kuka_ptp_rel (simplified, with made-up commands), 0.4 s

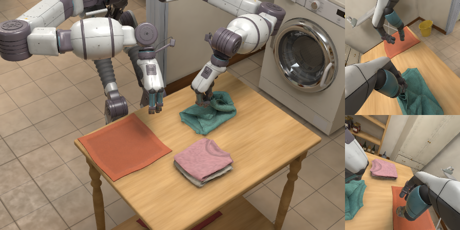R joints 134 50 -93 125 -121 92 -88, 693 -159 926, 0 -1 -100, 95 -31 1, 30, tips 21 33 154, 30 83 155, 6 84 155. L joints 114 35 -68 101 88 -86 -12, 716 49 898, -8 28 -96, -24 93 29, 0, tips 18 -54 152, 30 -60 154, 6 -69 153. Torso joints 292. Base. Camera 1913 -742 2073, -66 36 -66, 45 89 3

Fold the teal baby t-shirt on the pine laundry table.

L: PTP_REL {A1 0.25, A2 -3.92, A3 -3.16, A4 -2.77, A5 -2.82, A6 -1.73, A7 1.26}
